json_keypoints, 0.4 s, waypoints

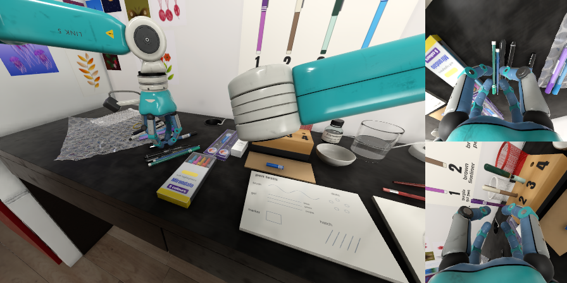R 537 -76 135, 92 -25 -31, -15 50 -85, 30, tips 0 -22 123, 22 0 123, 0 22 123, -22 0 123. L 492 179 60, -1 0 -100, 5 100 0, 20, tips 0 17 123, 17 0 123, 0 -17 123, -17 0 123. Camera 167 11 253, 86 11 -50, 12 -99 0
{"right": {"points": [426.9, -46.3, 172.5, 540.7, -89.0, 156.3, 532.9, -63.8, 113.4], "thumb": [0.0, -21.7, 123.1], "index": [22.1, 0.0, 123.1], "middle": [0.0, 22.0, 123.1], "ring": [-22.0, 0.0, 122.7]}, "left": {"points": [493.5, 178.5, 179.6, 492.9, 198.7, 59.6, 490.8, 158.4, 59.6], "thumb": [0.0, 17.0, 123.2], "index": [16.6, 0.0, 122.8], "middle": [0.0, -16.7, 122.9], "ring": [-17.0, 0.0, 122.9]}}

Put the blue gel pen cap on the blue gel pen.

{"right": {"points": [428.8, -54.4, 184.7, 525.8, -104.6, 129.2, 527.2, -57.9, 111.8], "thumb": [0.0, -21.2, 122.4], "index": [22.9, 0.0, 123.0], "middle": [0.0, 22.1, 123.1], "ring": [-21.3, 0.0, 122.7]}, "left": {"points": [493.4, 178.5, 179.2, 492.9, 198.9, 59.2, 490.7, 158.3, 59.2], "thumb": [0.0, 17.1, 123.2], "middle": [0.0, -17.1, 123.0], "ring": [-17.0, 0.0, 122.6]}}
